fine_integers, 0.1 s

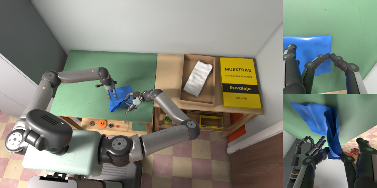R 468 -170 920, 9 74 -66, -91 -21 -35, 0, tips 0 -8 146, 23 77 145, 0 8 149, -23 87 141. L 591 -31 871, 24 6 -97, 94 23 25, 0, tips 0 9 144, 23 -90 139, 0 -6 146, -23 -91 138. Base. Camera -48 -402 2150, 42 10 -90, 10 -99 -6
46844,-17050,91963,-19386,13202,4890,0,0,-841,14639,2303,7727,14539,0,847,14930,-2303,8691,14140,59068,-3114,87084,18414,23339,2904,0,0,884,14397,2303,-9041,13863,0,-559,14635,-2303,-9056,13818,0,0,0

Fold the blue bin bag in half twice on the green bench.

46916,-17041,91930,-19390,13210,4891,0,0,488,14086,2303,7724,14542,0,-1231,13926,-2303,8832,14079,58141,-3453,85445,18424,23345,2879,0,0,705,14348,2303,-8985,13903,0,-177,14458,-2303,-9063,13811,12,2,-2
